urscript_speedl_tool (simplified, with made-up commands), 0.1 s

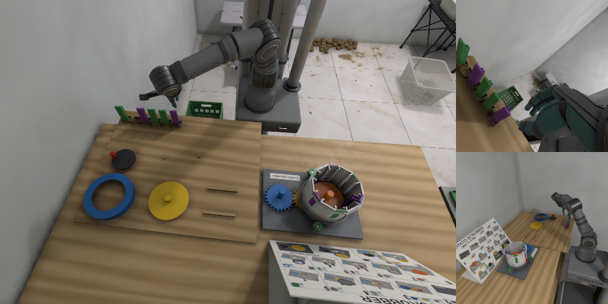R -191 606 591, 1 100 1, -9 -1 100, 20, tips 13 23 105, 20 56 105, 5 56 105. Base. Camera 1621, 0 85 53, 100 0 0

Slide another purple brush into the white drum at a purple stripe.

speedl(in_tool([0.034, 0.011, 0.102, -0.06, 0.01, 0.20]), a=5)
rq_move(192)
set_thumb([0.000, 0.000, 0.000])
set_index([0.000, 0.000, 0.000])
set_middle([0.000, 0.000, 0.000])
set_base([0.000, 0.000, 0.00])
